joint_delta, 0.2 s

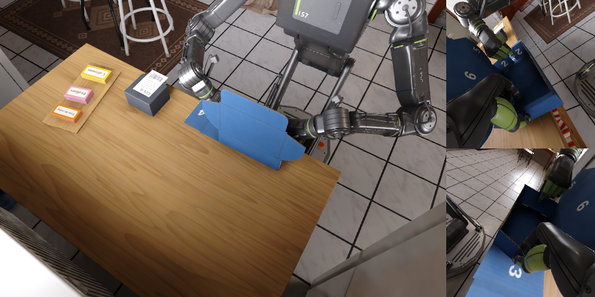R joints 35 34 -36 94 83 -90 -49, 406 -135 42, -19 1 -98, 1 100 1, 0, tips 17 37 124, 17 51 125, 6 45 62, -10 43 56, -22 41 51. L joints 37 37 -42 108 76 -78 -36, 407 97 69, 0 -1 -100, -9 100 -1, 20, tips 15 -23 124, 15 -73 126, 6 -43 74, -10 -40 66, -22 -39 59. Torso joints 404. Base. Camera 981 212 918, -44 -28 -85, -54 84 0

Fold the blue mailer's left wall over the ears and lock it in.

R499496494487498497497501t500509497i501492498m500500500r500499500l500500501 L520489478497476474524499t500500500i500502500m500500500r500500500l500500500 B500500500
